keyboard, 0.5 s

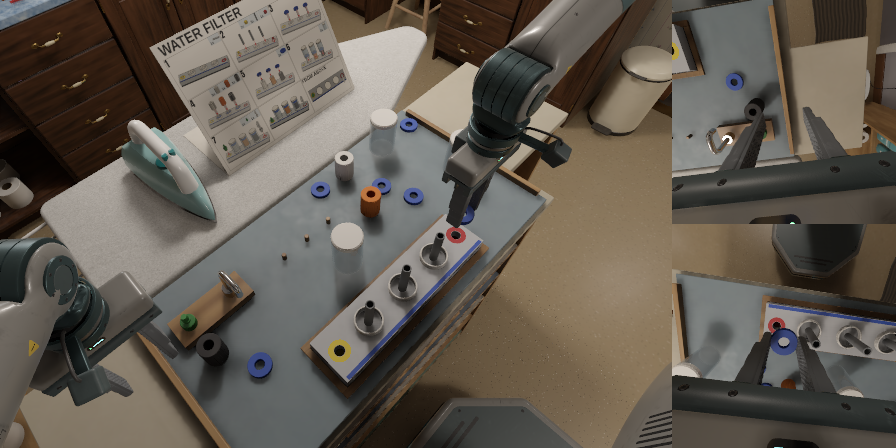R 199 591 414, 0 100 0, -72 0 -70, 39. L -273 561 148, 0 100 0, -71 0 -70, 58. Base. Camera 738, -3 83 55, 100 3 0

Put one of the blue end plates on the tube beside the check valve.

R> a24 f11 s23 x6
